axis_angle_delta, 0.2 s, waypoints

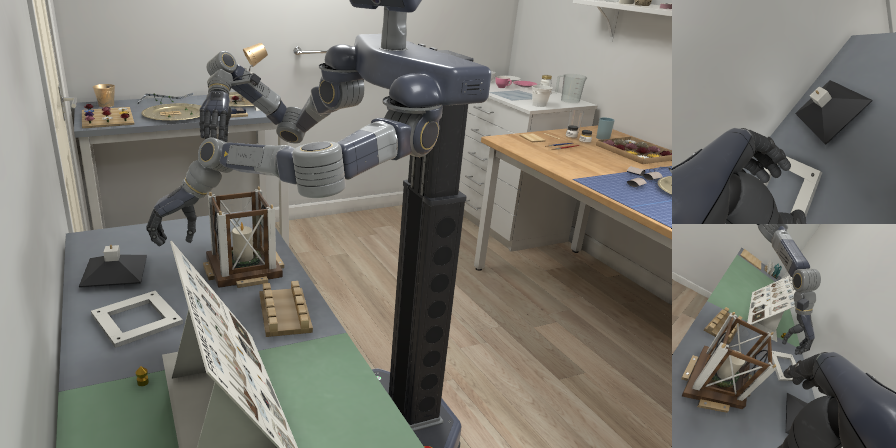R 412 -283 1139, 8 20 -98, 33 92 22, 96, tips 15 -10 124, 21 104 125, 4 104 125, -12 104 122, -27 101 104. L 590 42 1015, 1 0 -100, -94 33 -1, 45, tips 15 -17 125, 21 -76 125, 4 -76 125, -12 -77 122, -27 -79 109. Base. Camera 700 1359 1647, -33 -85 -42, -94 35 2

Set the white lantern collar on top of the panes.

right position: 0.0 0.0 0.0; gripper: 9.5; thumb: 0.0 0.1 0.1; index: 0.0 0.0 0.0; ring: 0.0 0.0 0.0; little: 0.0 0.2 -0.1
left position: 1.8 1.5 -2.1; rotation: 0.00 0.01 1.00 9.0; gripper: 4.4; thumb: 0.0 0.0 0.0; index: 0.0 0.0 0.0; middle: 0.0 0.0 0.0; ring: 0.0 0.0 0.0
base: 0.0 0.0 0.0
